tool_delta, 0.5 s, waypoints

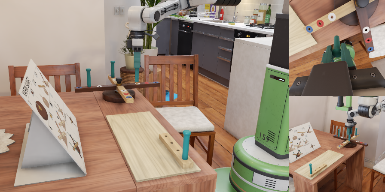R -28 288 1304, 0 100 0, -5 0 100, 22. Base. Camera 485, 1 32 95, 100 -2 0

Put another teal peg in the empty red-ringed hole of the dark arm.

R451613497500500500491 B500500500
